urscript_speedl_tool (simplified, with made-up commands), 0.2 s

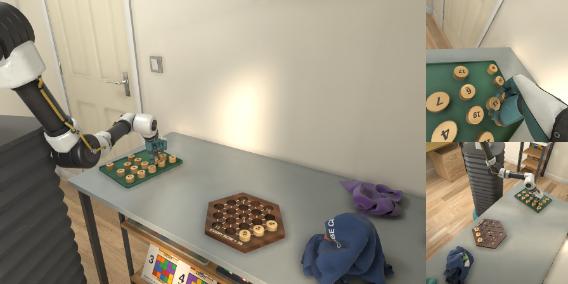R -261 550 1095, 0 100 0, 9 0 100, 15, tips 15 25 124, 16 66 125, 6 44 69, -10 40 62, -21 40 56. Base. Camera 1359, 0 40 92, 100 1 0

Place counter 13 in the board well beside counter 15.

speedl(in_tool([-0.005, -0.004, -0.065, 0.00, 0.01, 0.04]), a=5)
rq_move(255)
set_thumb([0.000, 0.000, 0.000])
set_index([0.000, 0.000, 0.000])
set_middle([0.000, 0.000, -0.013])
set_ring([0.001, -0.001, -0.012])
set_little([-0.003, 0.000, -0.008])
set_base([0.000, 0.000, 0.00])
